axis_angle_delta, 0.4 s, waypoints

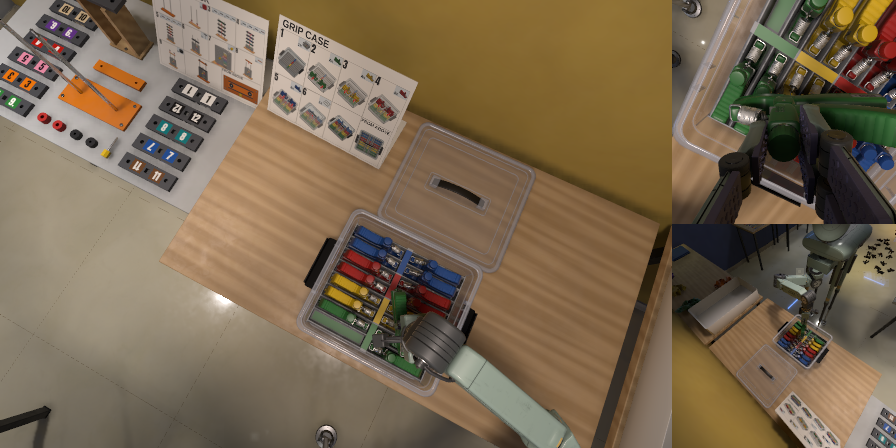R 635 195 253, 0 0 -100, 86 52 0, 22. Base. Camera 598 346 1090, 22 12 -97, 46 -89 0

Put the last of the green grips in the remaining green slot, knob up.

position: -4.0 7.8 -1.4; rotation: -0.09 0.04 1.00 34.0; gripper: 1.3
base: 0.0 0.0 0.0
